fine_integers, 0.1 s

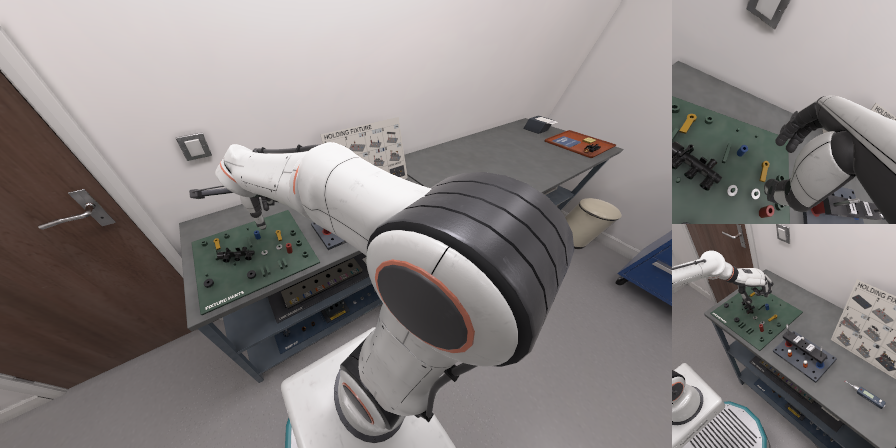R 593 75 174, 7 -1 -100, 96 -27 7, 58, tips 21 27 177, 34 106 178, 9 106 178, -14 57 94, -30 55 84. Base. Head -28 45. Camera 13 118 657, 63 -34 -70, -47 -88 0
59300,7451,17371,24664,18618,778,5805,2121,2686,17651,3420,10614,17835,928,10627,17766,-1419,5718,9381,-3030,5516,8440,0,0,0,-4934,7782

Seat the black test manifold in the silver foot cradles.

59707,12593,17107,25035,18211,998,5757,2142,2726,17647,3418,10620,17832,925,10634,17761,-1429,5723,9349,-2985,5504,8445,12,26,0,-4918,7779
